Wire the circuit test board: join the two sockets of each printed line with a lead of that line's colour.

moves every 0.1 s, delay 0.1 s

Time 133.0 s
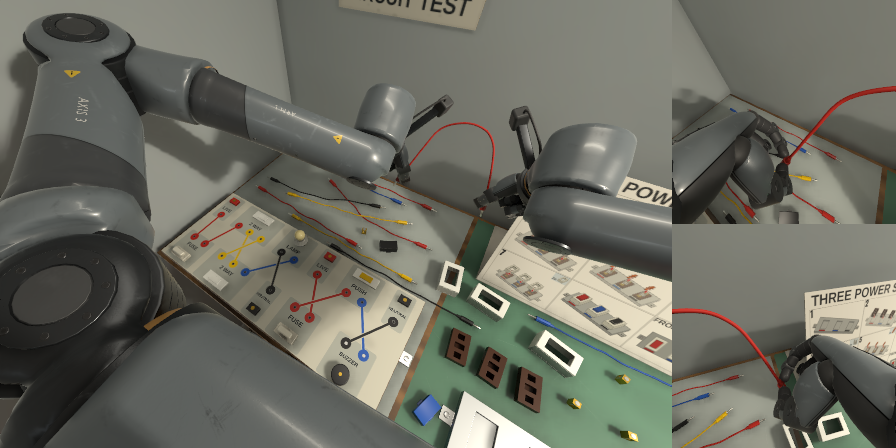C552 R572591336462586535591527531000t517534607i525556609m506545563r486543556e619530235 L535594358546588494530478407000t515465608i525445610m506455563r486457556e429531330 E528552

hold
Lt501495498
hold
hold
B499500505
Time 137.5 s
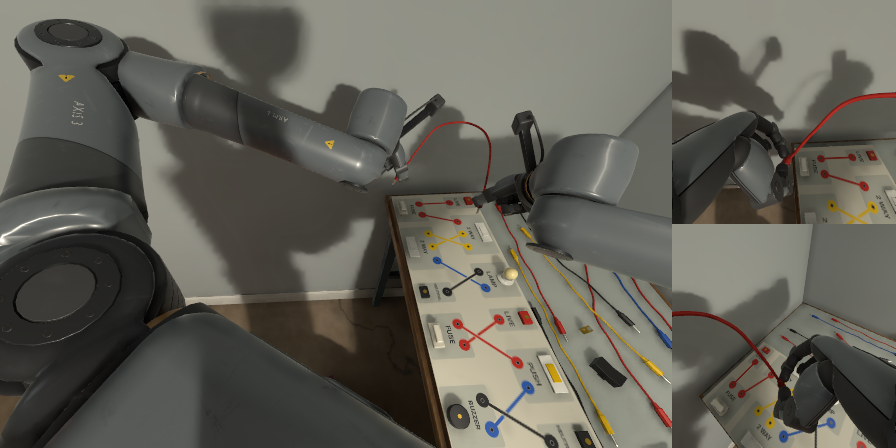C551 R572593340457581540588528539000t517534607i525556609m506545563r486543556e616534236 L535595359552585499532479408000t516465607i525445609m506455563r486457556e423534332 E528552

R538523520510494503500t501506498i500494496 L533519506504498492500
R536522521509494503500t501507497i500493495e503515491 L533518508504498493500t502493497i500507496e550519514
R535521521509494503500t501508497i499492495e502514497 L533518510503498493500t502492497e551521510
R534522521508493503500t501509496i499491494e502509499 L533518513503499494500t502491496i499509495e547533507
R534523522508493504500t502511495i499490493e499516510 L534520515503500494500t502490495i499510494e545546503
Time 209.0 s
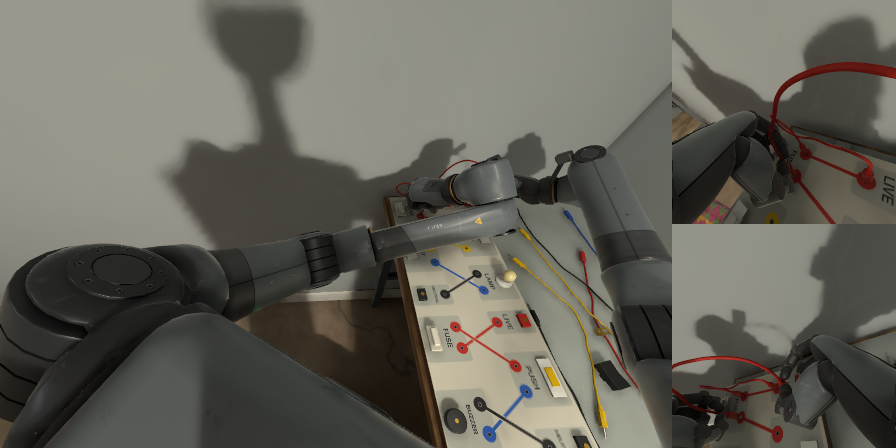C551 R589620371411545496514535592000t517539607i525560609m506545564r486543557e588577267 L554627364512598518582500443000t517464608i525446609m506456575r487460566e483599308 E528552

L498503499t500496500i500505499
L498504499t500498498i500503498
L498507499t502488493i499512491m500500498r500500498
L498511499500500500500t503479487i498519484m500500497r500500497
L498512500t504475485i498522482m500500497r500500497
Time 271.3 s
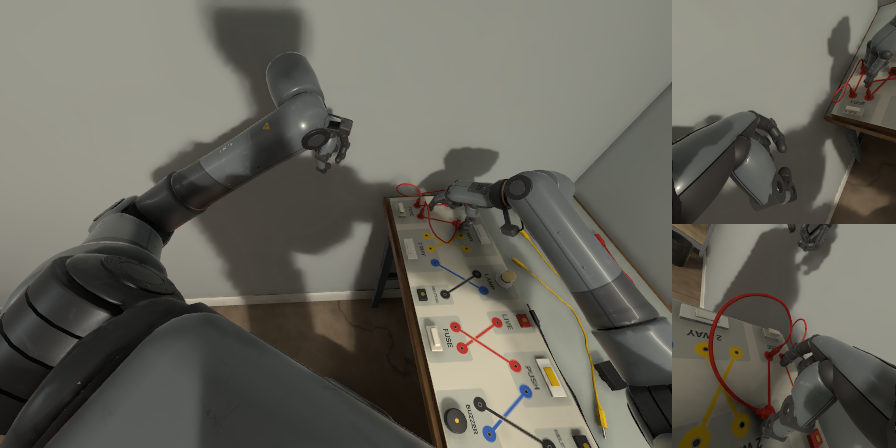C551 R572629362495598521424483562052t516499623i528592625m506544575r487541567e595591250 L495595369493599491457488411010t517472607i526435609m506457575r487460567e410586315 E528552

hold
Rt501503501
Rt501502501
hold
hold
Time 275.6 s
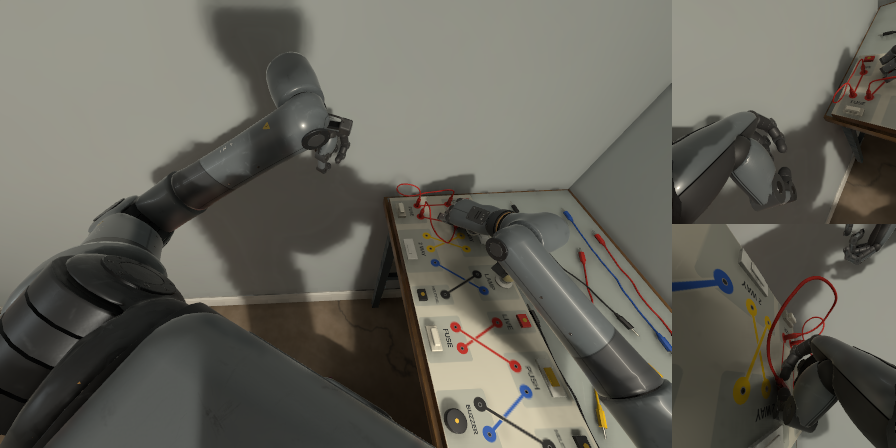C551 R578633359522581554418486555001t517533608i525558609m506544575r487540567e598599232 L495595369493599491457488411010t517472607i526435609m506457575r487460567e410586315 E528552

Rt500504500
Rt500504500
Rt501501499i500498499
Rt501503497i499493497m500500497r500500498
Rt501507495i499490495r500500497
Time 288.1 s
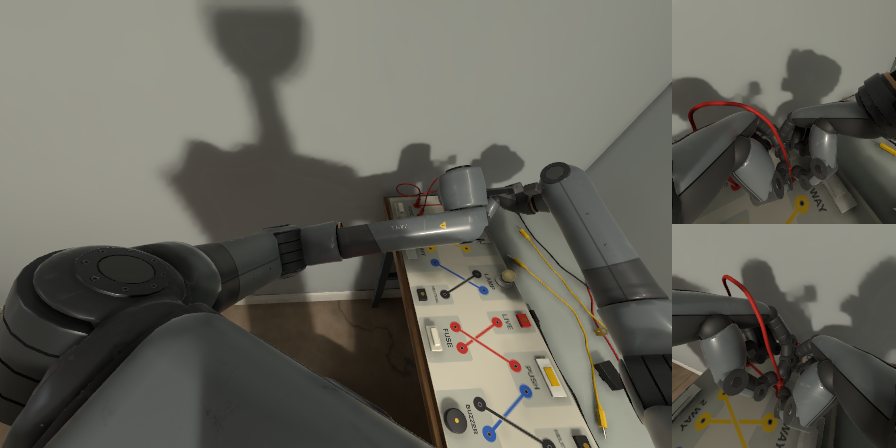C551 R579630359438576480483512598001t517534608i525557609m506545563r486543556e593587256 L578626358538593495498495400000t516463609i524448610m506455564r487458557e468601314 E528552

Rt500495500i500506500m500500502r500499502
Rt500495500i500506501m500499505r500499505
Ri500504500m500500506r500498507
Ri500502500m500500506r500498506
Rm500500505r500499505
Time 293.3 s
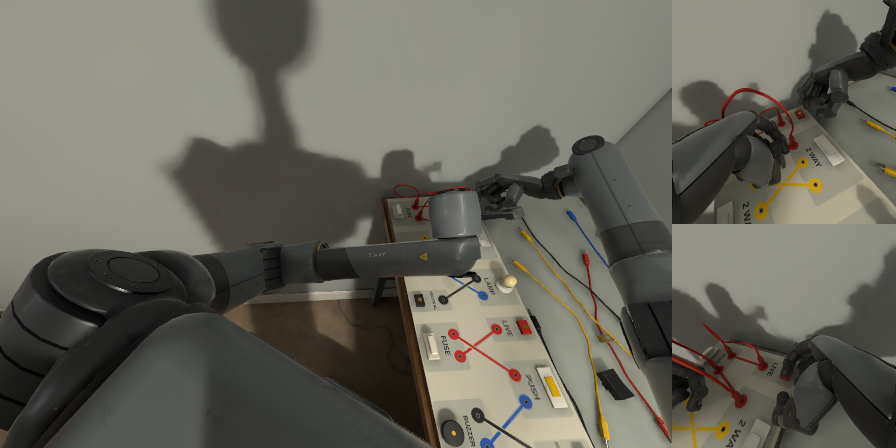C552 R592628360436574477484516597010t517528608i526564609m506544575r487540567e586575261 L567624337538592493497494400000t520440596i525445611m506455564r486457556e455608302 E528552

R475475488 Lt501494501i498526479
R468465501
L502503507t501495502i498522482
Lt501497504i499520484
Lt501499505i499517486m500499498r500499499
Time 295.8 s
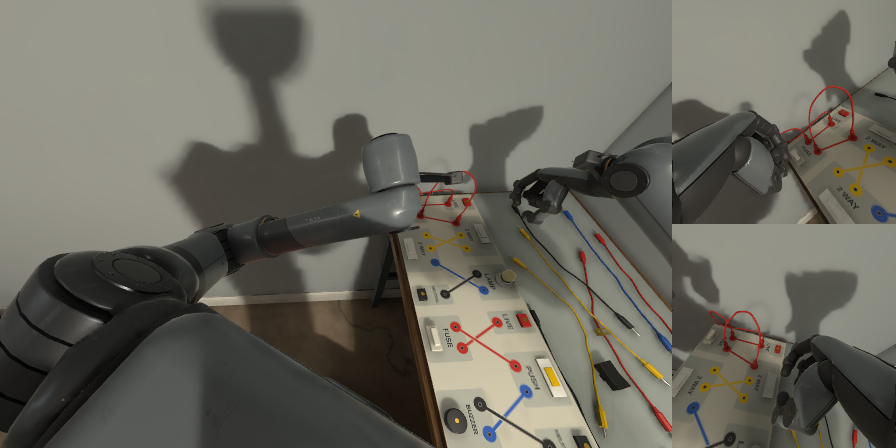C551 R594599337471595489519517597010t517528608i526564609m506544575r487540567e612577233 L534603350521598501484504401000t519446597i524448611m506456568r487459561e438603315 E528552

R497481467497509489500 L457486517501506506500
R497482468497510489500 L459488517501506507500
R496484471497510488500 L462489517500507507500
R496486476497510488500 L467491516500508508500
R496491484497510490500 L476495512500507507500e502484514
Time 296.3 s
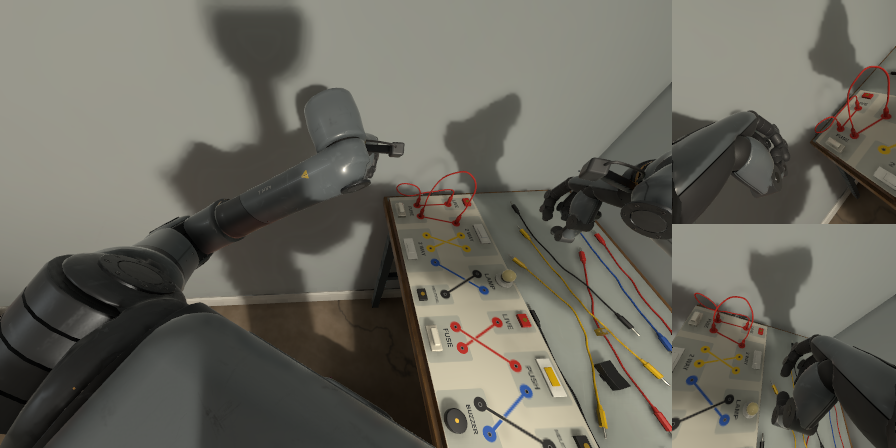C551 R593589320490599490540514591010t517528608i526564609m506544575r487540567e616570222 L513595359509600500471502404000t519447597i524448611m506456568r487459561e423598314 E528552

R496496492497508491500 L486497508499506506500
R498499497498505494500 L493500504499505504500
L497501501
R498500500
R497500500499500500500
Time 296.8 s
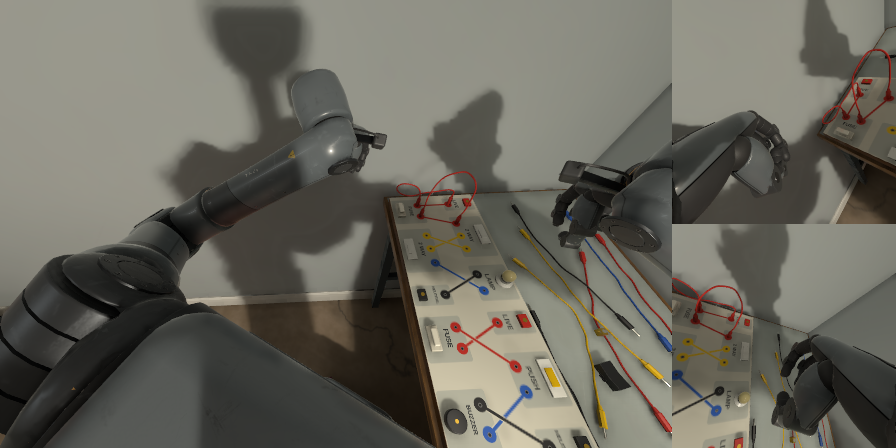C551 R593587316499599488550511586010t517528608i526564609m506544575r487540567e617568223 L508594362500600499463499407000t519447597i524448611m506456568r487459561e419594315 E528552

hold
hold
hold
R497501500 L497501500
R496501501 L497502500
hold
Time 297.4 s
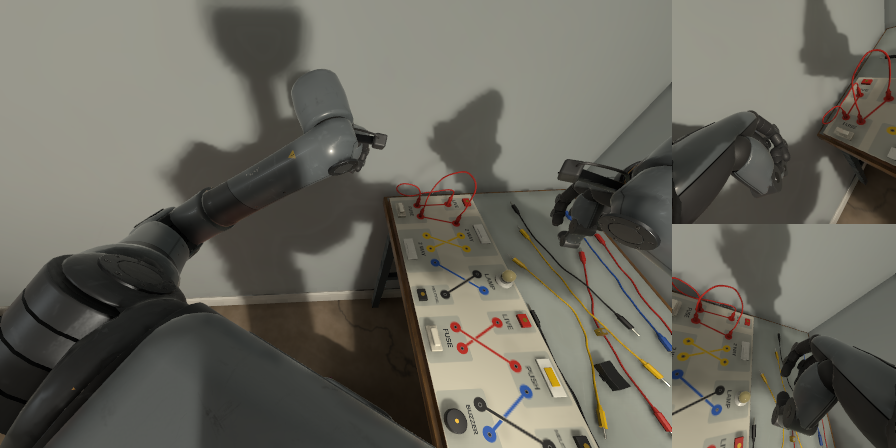C551 R593587316499599487550512586010t517528608i526564609m506544575r487540567e617568224 L508594362501600499463499407000t519447597i524448611m506456568r487459561e419594316 E528552

hold
hold
L498501500
B503500494
B510500479
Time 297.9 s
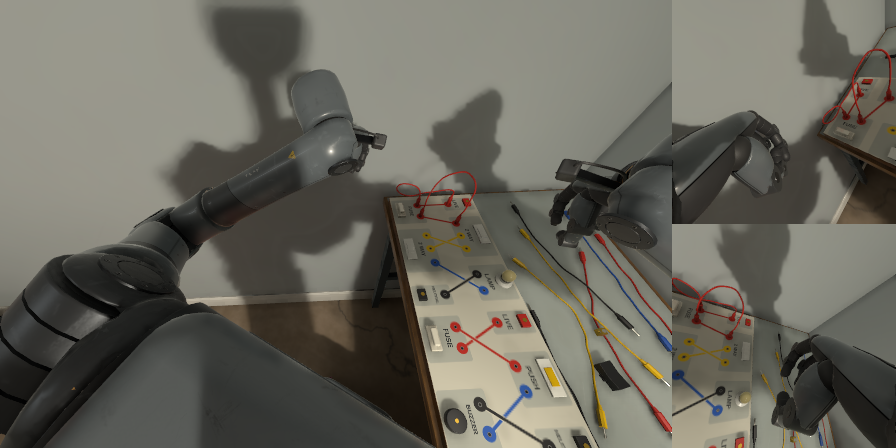C551 R593587316499599487550512586010t517528608i526564609m506544575r487540567e617568225 L508594362501600499463499407000t519447597i524448611m506456568r487459561e419594315 E528552

R499501500 L499502501 B518499460
B524499445
R503503500 L503503501 B528498440
B528498442
B523499450
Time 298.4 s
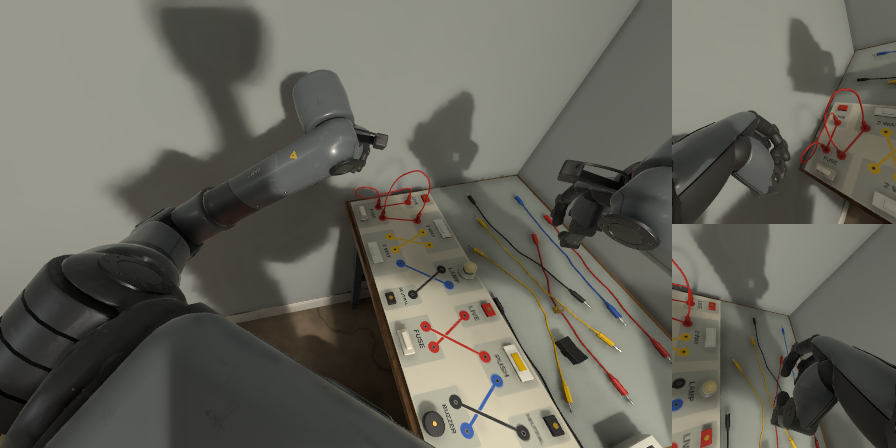C551 R594588315499599487550512586010t517528608i526564609m506544575r487540567e616567225 L509594362501600499463499407000t519447597i524448611m506456568r487459561e417593312 E528552

B516499467
R507500492 L506495491 B508499485
B502499491
R497499499 L497500498 B499499484
R492498501 Lt498511509 B499499468
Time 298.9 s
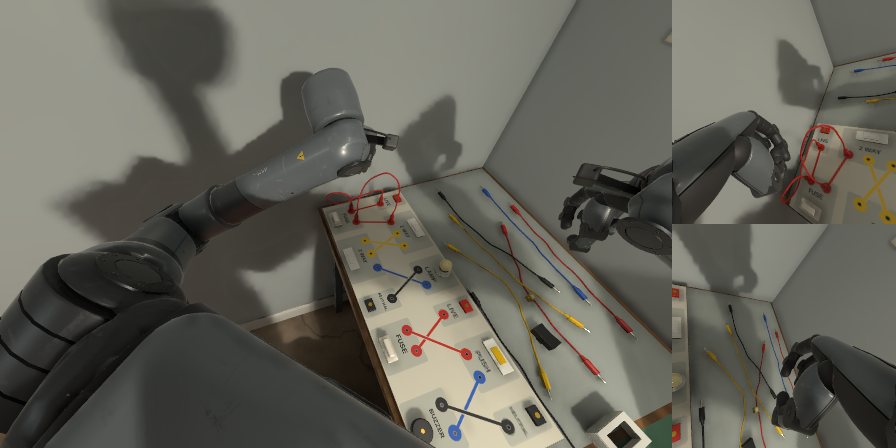C552 R597587314498599487550512586010t517528608i526564609m506544575r487540567e620567219 L512593360500600499463499407000t519447597i524448611m506456568r487459561e425593315 E528552

R497500499 B500499453
R504502497 L504500498i500502497 B500499441
Li500502497 B500499432
L501500497 B499499428
R497499498 B499499427
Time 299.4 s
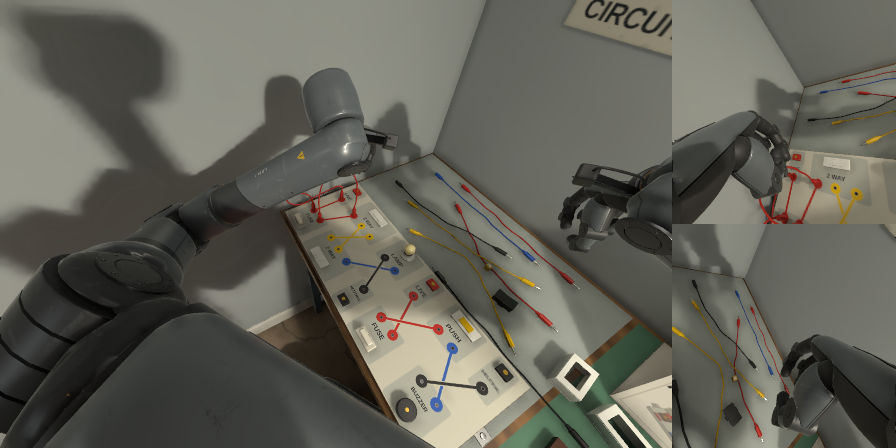C552 R597587314499599487550512586010t517528608i526564609m506544575r487540567e621567222 L512593360501600499463499407000t519447597i524448611m506456568r487459561e423593313 E528552

B498499426
L500501499 B498500426
B498500434
B499500447
L497500499 B500500462
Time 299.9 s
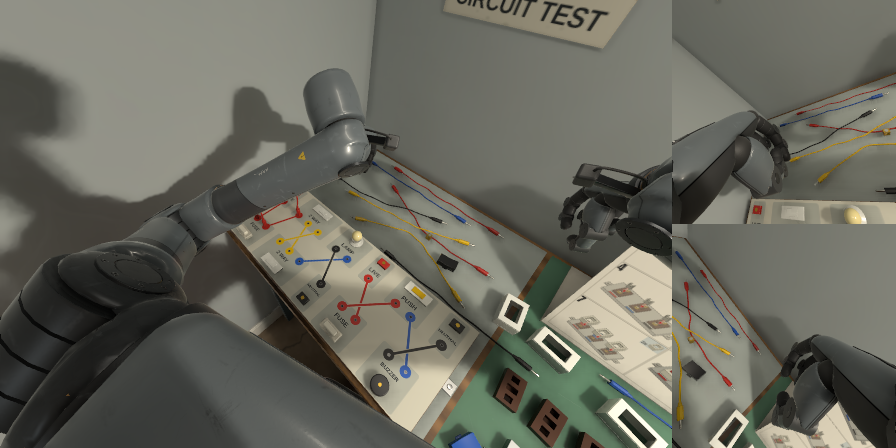C552 R597587314499599487550512586010t517528608i526564609m506544575r487540567e621567221 L513593360501600499463499407000t519447597i524448611m506456568r487459561e425593314 E528552

L495501501 B501500477
R497500501
L498501500
hold
hold
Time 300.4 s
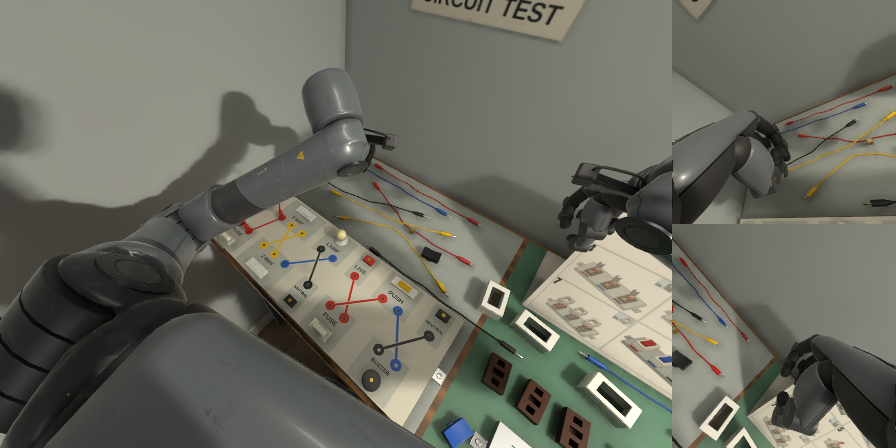C552 R597587314499599487550512586010t517528608i526564609m506544575r487540567e622567218 L512594360501600499463499407000t519447597i524448611m506456568r487459561e427593315 E528552

L499500498
hold
hold
hold
Le492482509
Le481465515
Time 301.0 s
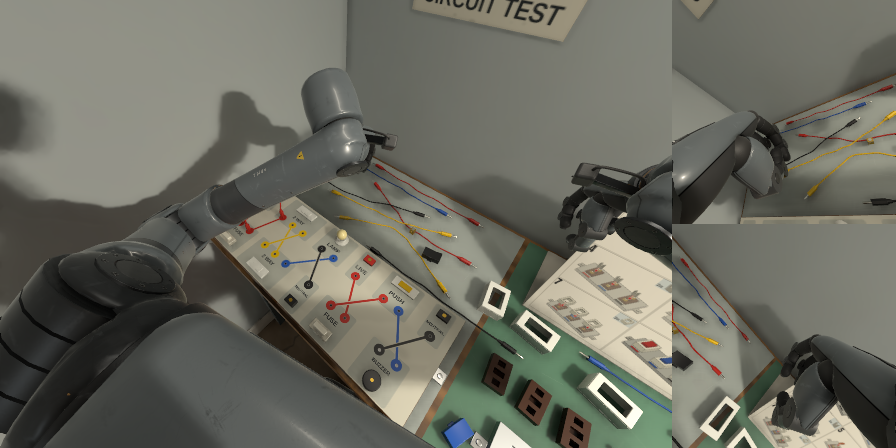C552 R597587314499599487550512586010t517528608i526564609m506544575r487540567e622567218 L512594360501600499463499407000t519447597i524448611m506456568r487459561e427593315 E528552

Le479457515
Le483458512
Le486456510
L499501498e490456509
Le494459507
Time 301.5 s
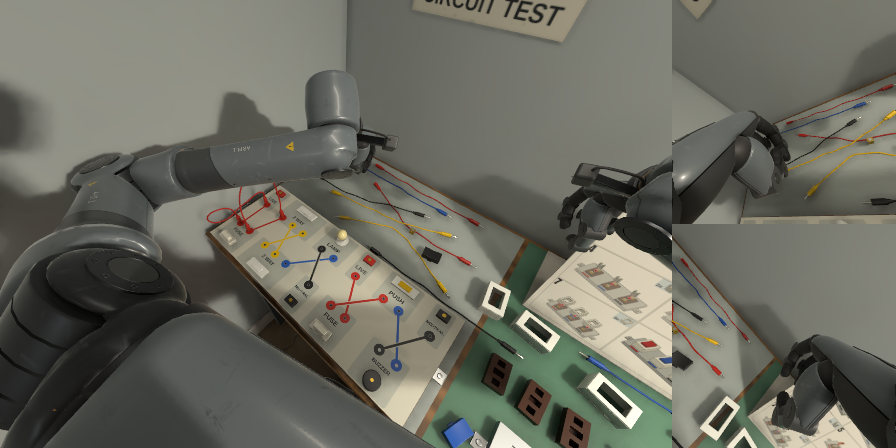C552 R597587314499599487550512586010t517528608i526564609m506544575r487540567e622567218 L512594360501600499463499407000t519448597i524448611m506456568r487459561e415570320 E528552

L498500499e497462505
Le500466504
Re499502506 L498500499e503470504
Le504474503
L499500499500499500500e507477504
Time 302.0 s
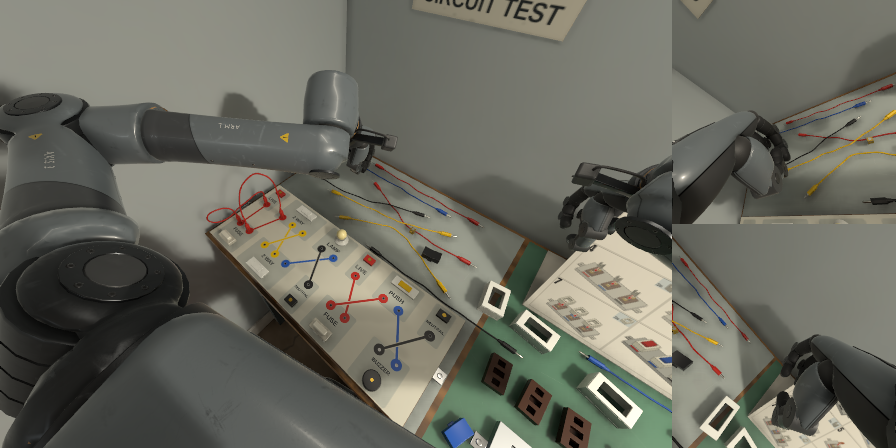C552 R597587314499599487550512586010t517528608i526564609m506544575r487540567e622567218 L512593360501600499463500407000t519448597i524448611m506456568r487459561e410548321 E528552

Le508478504
Le507480503
L499500499e508481503
Le509483503
Le509484503
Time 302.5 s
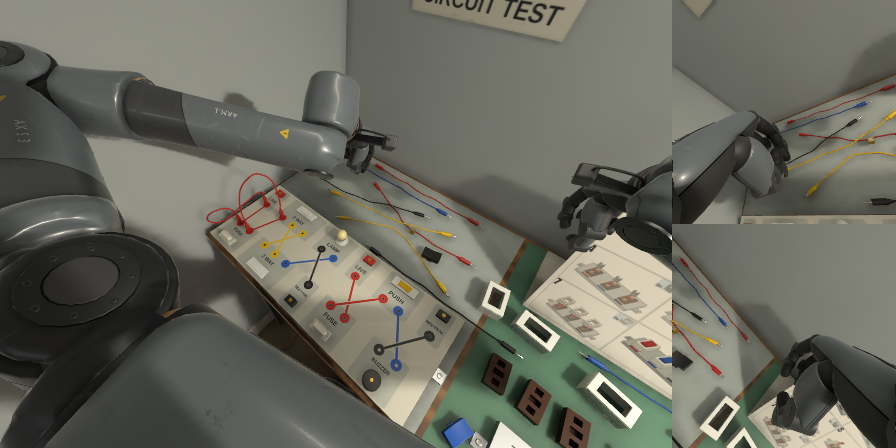C552 R597587314499599487550512586010t517528608i526564609m506544575r487540567e622567218 L512593360501600499463500407000t519448597i524448611m506456568r487459561e411534320 E528552

Le509486503
L499501499
hold
hold
hold
Le507496505
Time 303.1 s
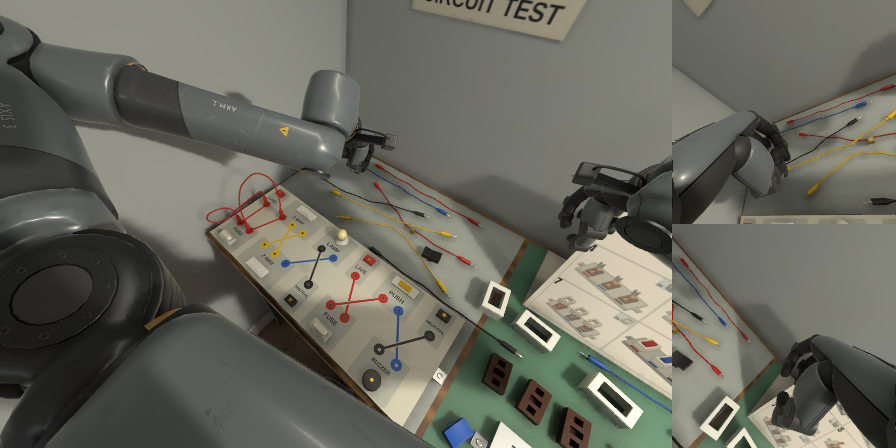C552 R597587314499599487550512586010t517528608i526564609m506544575r487540567e622567218 L512593360501600499463499407000t519448597i524448611m506456568r487459561e412528319 E528552

Le508490504
Le510486503
Le511486503
Le512485503
Le514484503
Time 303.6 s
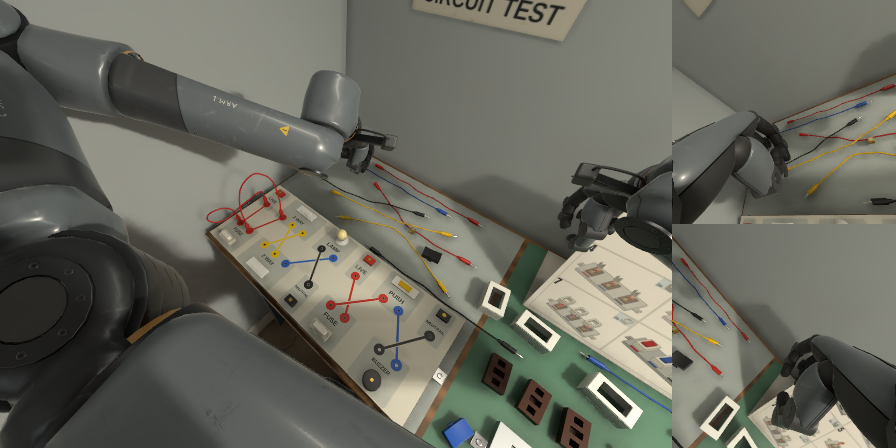C552 R597587314499599487550512586010t517528608i526564609m506544575r487540567e622567218 L512593360501600499463500407000t519448597i524448611m506456568r487459561e413522318 E528552

Le513483502
Le514484502
Le515481501
Le517479500
Le519479500
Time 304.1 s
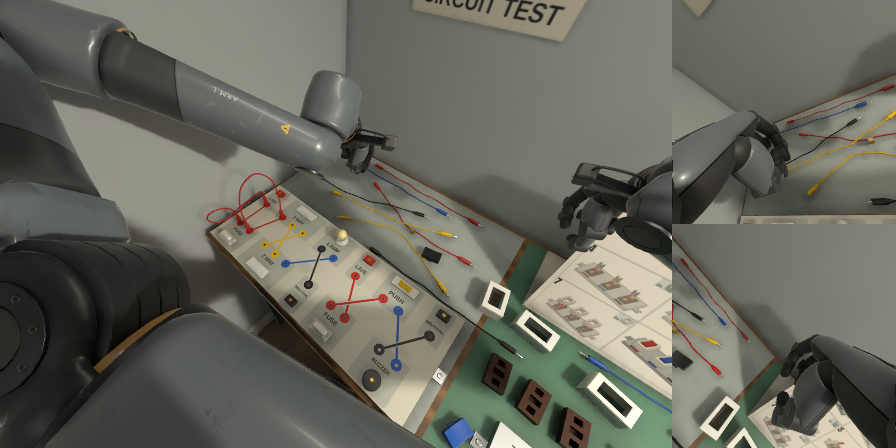C552 R597587314499599487550512586010t517528608i526564609m506544575r487540567e622567218 L512594360501600499463499407000t519448597i524448611m506456568r487459561e416514316 E528552

Le518481500
hold
hold
hold
R495506507501500498500t500497499i500503500 L495505505500498502500t498510508i500501498
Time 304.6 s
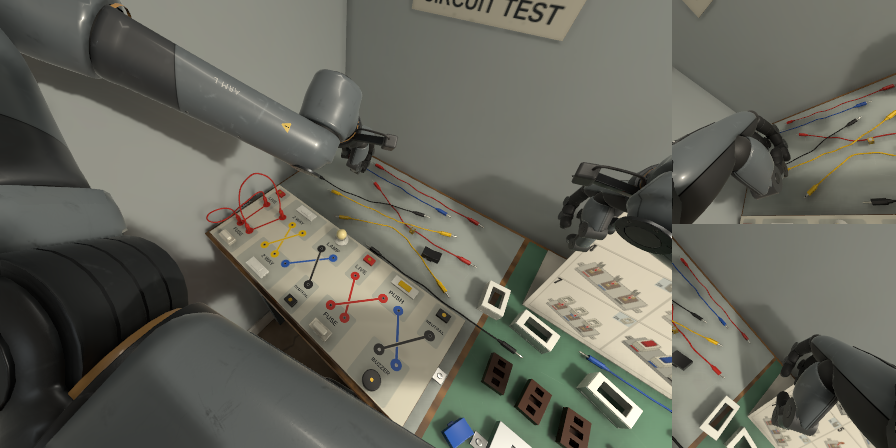C552 R597587314499599487550512586010t517528608i526564609m506544575r487540567e622567218 L512593360500600499463499407000t519448597i524448611m506456568r487459561e419507314 E528552

R492513517503501495500t501492500i501509500 L491510511501496504500t497518515i501493504m500500502r500500501e511506512
R488521528503501495500t500487501i501513501 L486517518501496504500t494533522i502475513m500500505r500501503e507515515
R485527536502501496500t500484508i501516508 L482522523502497504500t496547523i503462513m500500506r500501505e504519515
R482529539502500496500t500484513i501517515 L479524524502498504500t500537512e503521514
R482529537502500496500t500486513i501511513 L479524523502498503500t502522504i502484501e502522512
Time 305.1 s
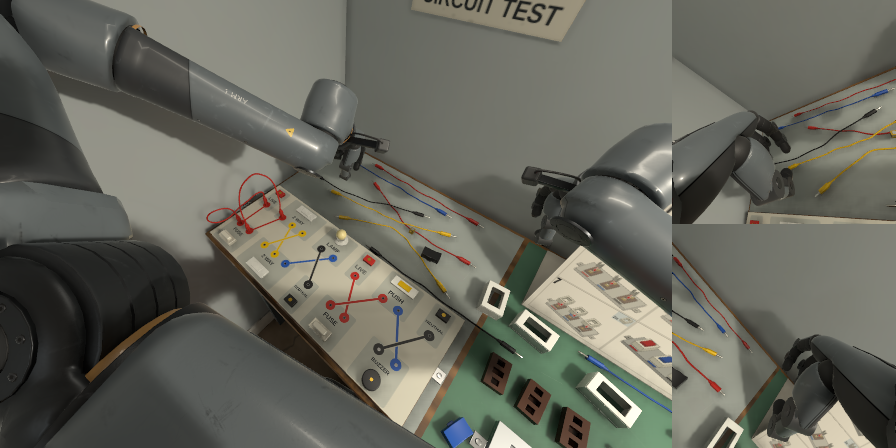C552 R593595326505599490552506585029t517515611i527578612m506544575r487540567e618571229 L507600368494600501468499405022t514478619i526423625m506456573r487460564e419513318 E528552

R484529535503501496500i500504506 L479524522502498503500e503522512
R485531535503501496500i500502502 L480525521502498503500e505519512
R485532534502501496500 L480527520503498503500i500500499e506519512
R485534532502501495500 L480528519504498504500i500501500e508519512
R488530524502501495500 L483527515504498504500t501499501i500501500e511515512
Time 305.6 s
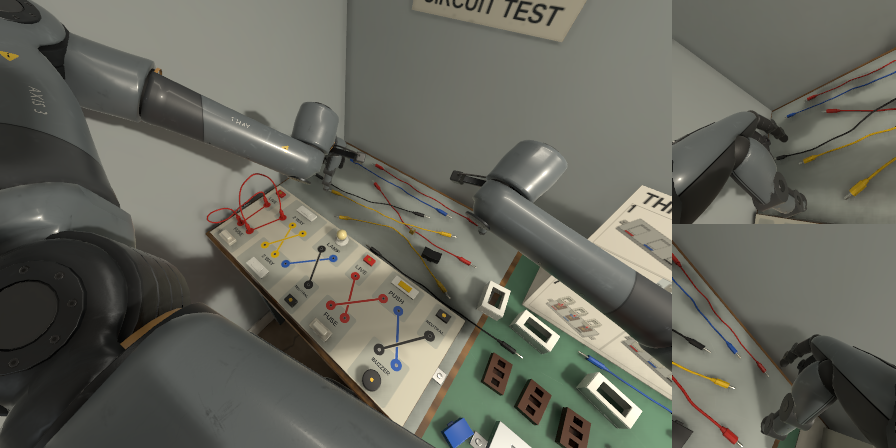C552 R584611346513599492553500585050t517501624i528592625m506544575r487540567e609577247 L496614380488599504471501404052t516500623i528407625m506456575r487460567e417524321 E528552

R492525515502501496500 L488524509504499503500e514512512
R497514506 L494514503502499502500
R499505500501500499500
hold
L499500498
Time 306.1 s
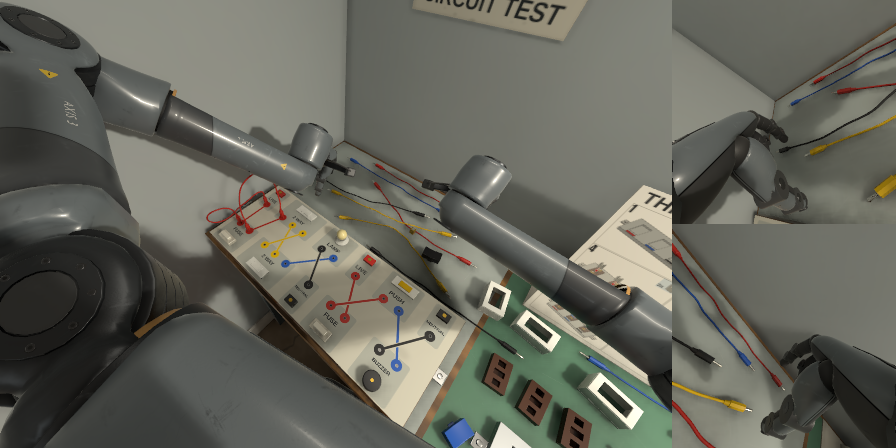C552 R581621354519598494554495584050t517501624i528592625m506544575r487540567e602580254 L490623386483598508474503404050t517499624i528408625m506456575r487460567e418528323 E528552

hold
hold
R501501498 L499500498
hold
R500500498
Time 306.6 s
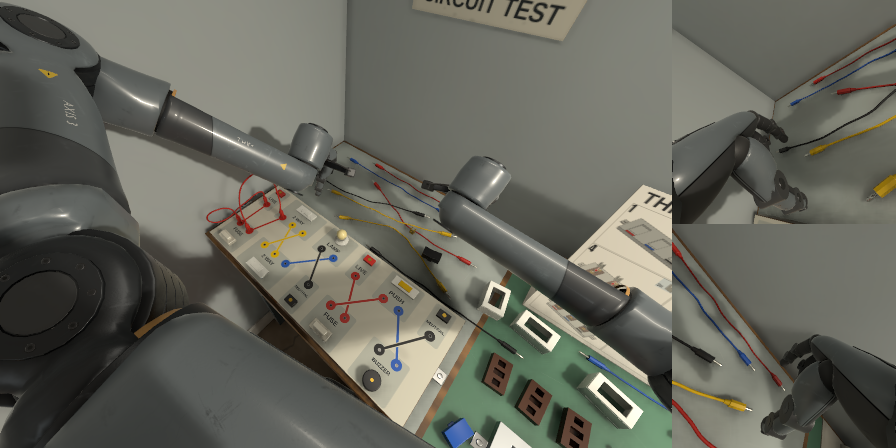C552 R581621354519598494554494584050t517501624i528592625m506544575r487540567e602580253 L490623385483598508474503404050t517499624i528408625m506456575r487460567e418528323 E528552

hold
hold
R494509502504500499500 L506509497497501501500
R489518505507500498500 L514517496494502503500
R490525506508500498500 L515523497493502503500
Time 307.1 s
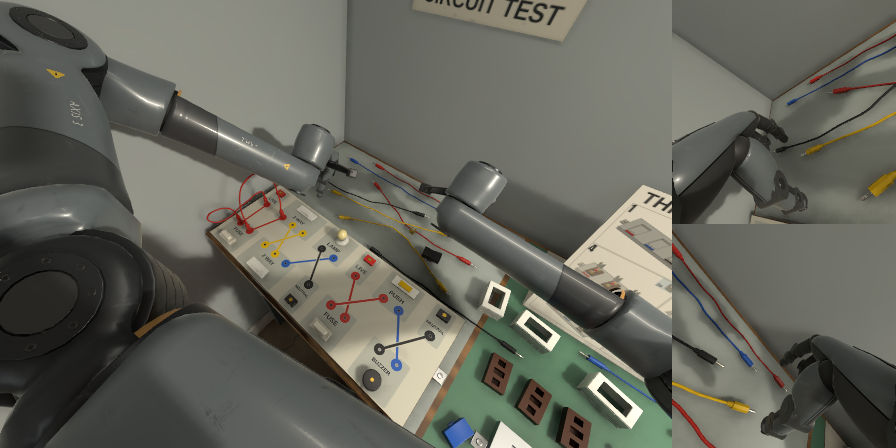C552 R580624355520598498554491584050t517501624i528592625m506544575r487540567e602581253 L492625385482598505473500404050t517499624i528408625m506456575r487460567e420529325 E528552

R493526504508500499500 L511525498493502503500
R495523501506499499500 L505522498
R498516500 L500516497
R501509502 L496509494
R502503506 L494503492500500500500
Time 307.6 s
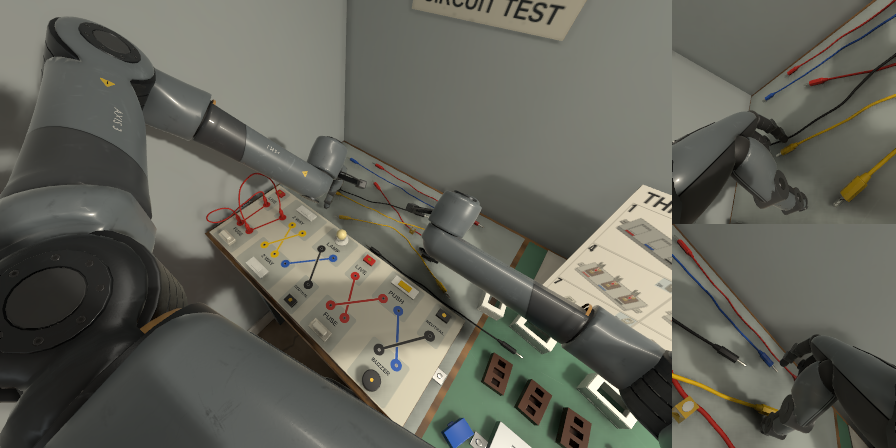C552 R577634358522597507553482583051t516501624i528592625m506544575r487540567e599587252 L496636384478598498471491405050t517499624i528408625m506456575r487460567e428533330 E528552

R503503508 L494501491
R502502507 L495501492
R502502505t502504501 L496502494
R502502503t503505501 L497502496e507498503
L498501497
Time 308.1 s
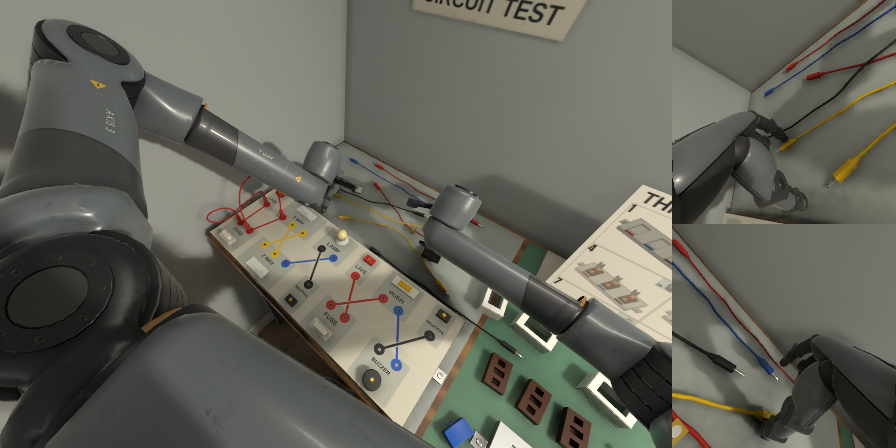C552 R578635362521597507553482583054t515497623i528592625m506544575r487540567e597587254 L494636380479598498471492405051t517499624i528408625m506456575r487460567e426533329 E528552

Rt503506501
Rt503506501
Rt503507501
hold
hold
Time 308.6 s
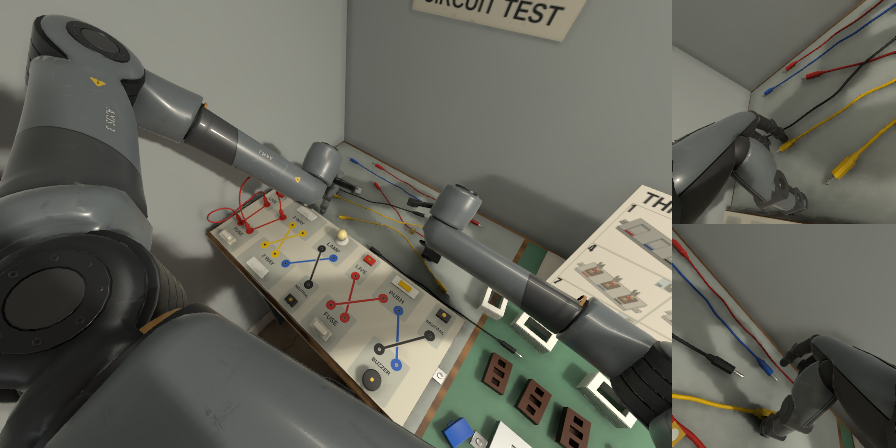C552 R579635362521597507553482583052t517500624i528592625m506544575r487540567e597586255 L494636380478598498471491405050t517499624i528408625m506456575r487460567e426532329 E528552

Rt502506500
Rt502505500 L499500499
R500493499500501500500t500505497i499494495e499494506 L499491499501499500500t500496497i500506495
R500480497t500509490i499490488e503489506 L498479500t500491490i499511488
R500468489498500501500t499511485i499489485 L496469506503498500500t500488485i499512485
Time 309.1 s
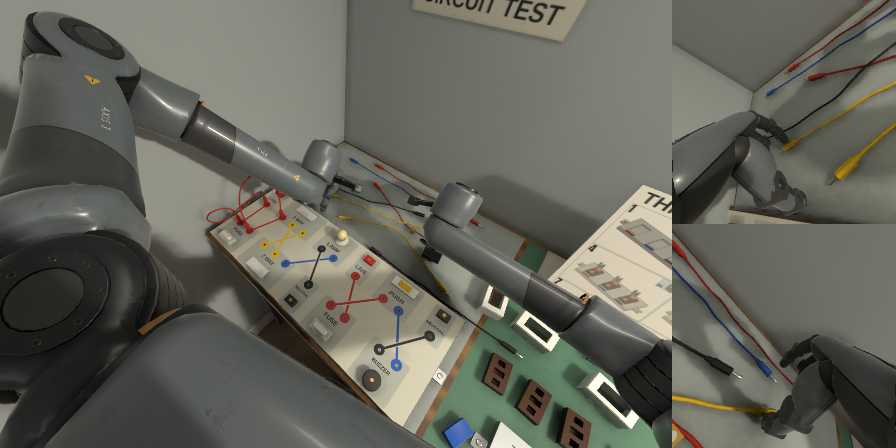C552 R579632362521598507554483582043t518506622i527586623m506544575r487540567e597586254 L494633380479598498471492404045t517496622i527413622m506456575r487460567e425531328 E528552

R500466479495500502500t500510487i500490489 L494466514506496500500t500490487i499510489
R502483478493500502500t500509493i499490495 L495484516507497499500t500490493i499510495
R504507481491500502500t500510498i499490499 L497508514507500498500t500490498i499510499
R504514488493500502500t500508500i500498500 L498516509t500489499i500505500
Rt500503499i500497498m500500499r500500499 L499509503i500505500
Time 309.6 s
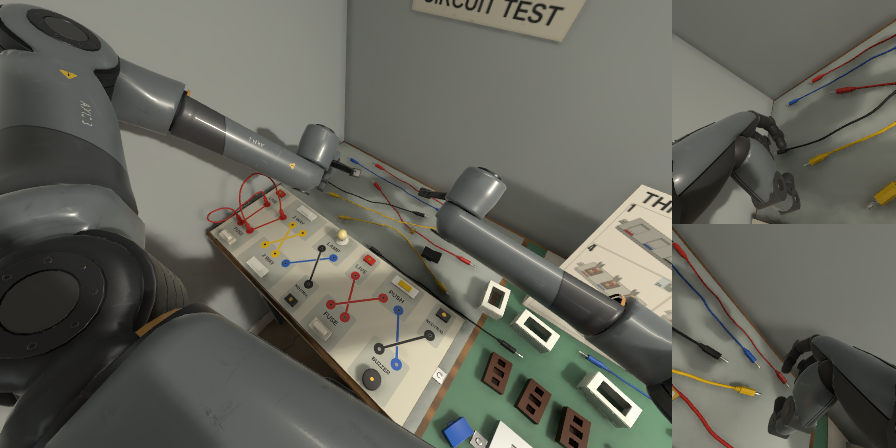C552 R580625353518598496554494584018t517522608i526569609m506544575r487540567e603582252 L492626388480598508475502403018t517478608i526431609m506456575r487460567e422529326 E528552

Rt500498500i500496500m500500501r500501500 Lt500501499i500504498
Rt500499500m500500501r500500501 Lt500506500i500501500
Rt500502501i500497501r500500501 Lt500501500i500501500
Rt500504500i500498500 Lt500497500i500501501
Rt500502500
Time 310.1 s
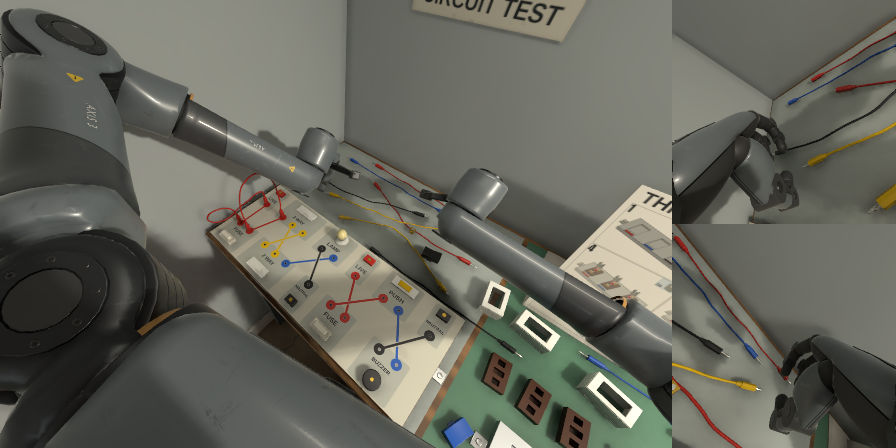C552 R580625352517598495554495584014t517524608i526565609m506544575r487540567e603582251 L492627388480598508474503403014t517476608i526434609m506456575r487460567e422530327 E528552

Rt501505498i500494497m500500498r500500498 Lt500495498i499505498
Rt500502500i500499500m500500499r500500499 L501502498502500502500t500499500i500501500
Rt500503499i500497499m500500499r500500499 L505508498506500508500t500497500i500503499
Rt499500501i500503502m500500501r500500501 L510515498508500514500t500500501i500498501
Ri500503501 L513519498509500516500i500498501e548514520
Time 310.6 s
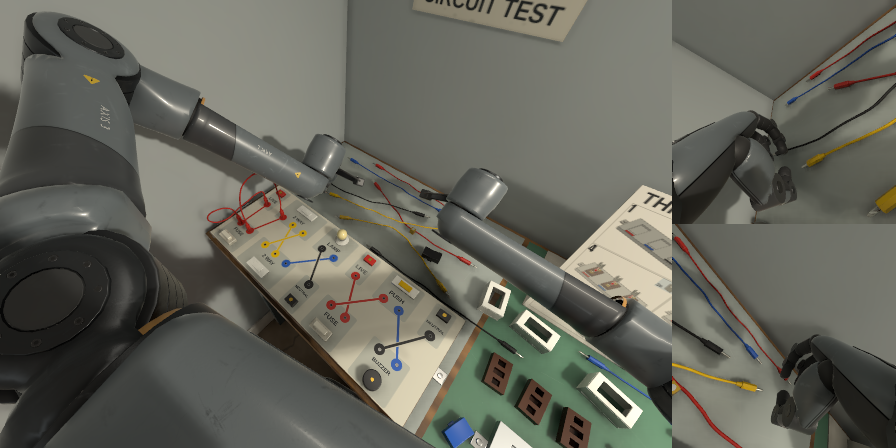C552 R580625352517598495554495584007t518529607i525562608m506544574r487540566e603582251 L493629388473595513474506404008t517471607i525438608m506456575r487460567e426531328 E528552

L512520498510501516500e549516517
Rt500499500i500501500 L508519498510501516500e545522513
L505518497508500513500e535525509
L502515498504500507500e520523505
R498500499 L499512499e508518502
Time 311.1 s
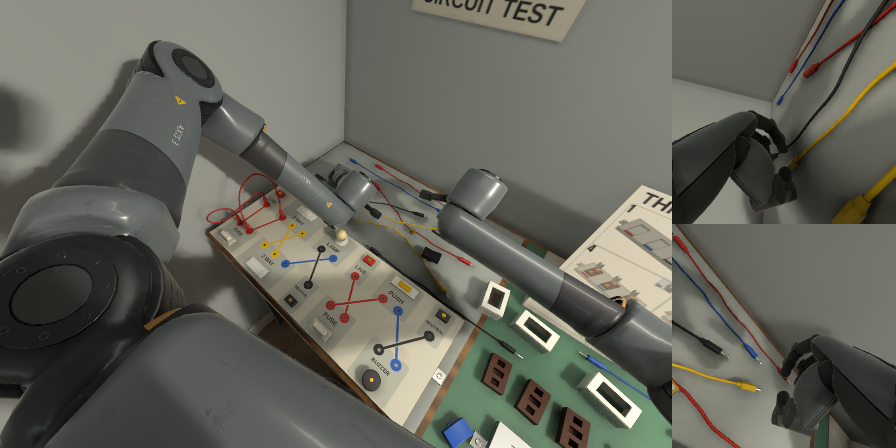C552 R580626352517598495554495584010t517528608i526565609m506544575r487540567e603583251 L498639388449581527471514405009t517472607i526436609m506456575r487460567e445540335 E528552

L497510499
L499507498
R500500499 L499505498
R501502499 Li500499500
hold
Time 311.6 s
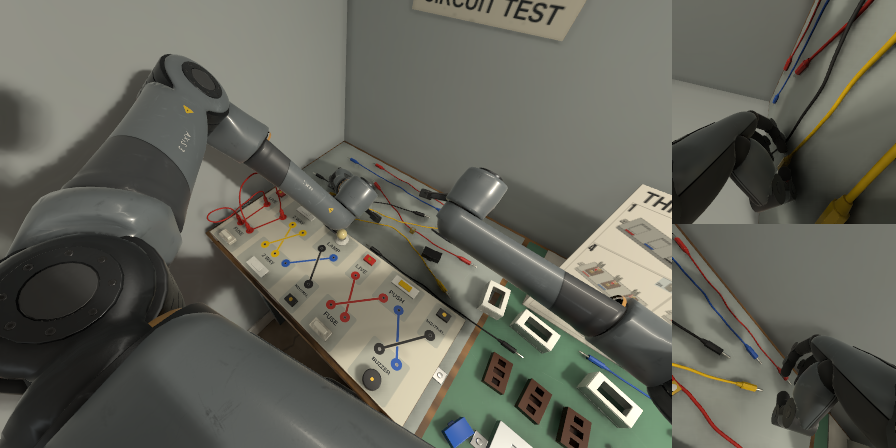C552 R580625352517598495554494584010t517528608i526565609m506544575r487540567e603582252 L498641388448581528471514405009t517471607i526436609m506456575r487460567e446544336 E528552

Lt500501501i500499501
L499504498t501496501i500504501
L499503499t500496501
L499502499i499505500
Lt500498500i499505500
Lt500498500i499505500
